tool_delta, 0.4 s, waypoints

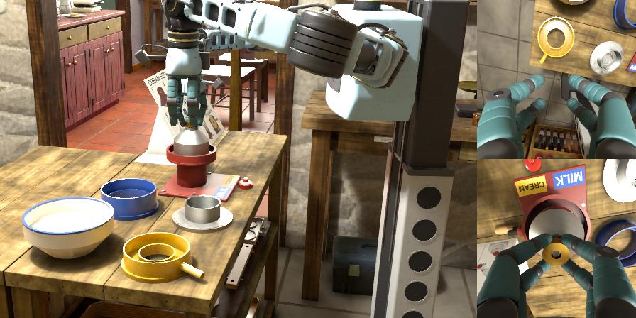R -119 441 1577, 0 100 0, -37 0 -93, 10, tips 19 -13 130, 19 13 130, -19 13 130, -19 -14 130. L -98 302 1124, 0 100 0, 0 0 100, 29, tips 19 22 131, 19 -22 131, -19 -22 131, -19 23 131. Base. Camera 631, 1 33 94, 100 -2 0

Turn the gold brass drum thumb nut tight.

R500499499499500435514t499492500i500509501m500508500r500492500 L500501500500500500499t500501500i500499500m500499500r500501500 B500500500
